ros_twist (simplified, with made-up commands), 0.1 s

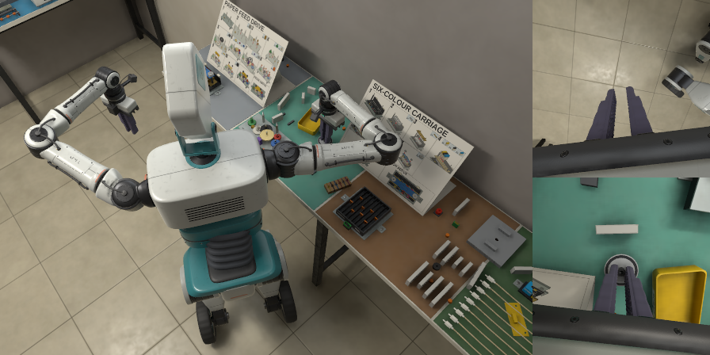R 300 -464 833, 1 0 -100, 89 45 1, 13. L 470 260 937, 0 0 -100, -69 -72 0, 19. Base. Camera -719 -53 2150, 56 -9 -82, -23 -97 -6

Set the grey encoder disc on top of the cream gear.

right_twist: {linear: {x: 0.004, y: 0.009, z: 0.183}, angular: {x: 0.00, y: 0.00, z: 0.00}}
right_gripper: {position: 0.000}
left_twist: {linear: {x: 0.000, y: 0.000, z: 0.000}, angular: {x: 0.00, y: 0.00, z: 0.00}}
left_gripper: {position: 0.019}
cmd_vel: {linear: {x: 0.000, y: 0.000}, angular: {z: 0.00}}
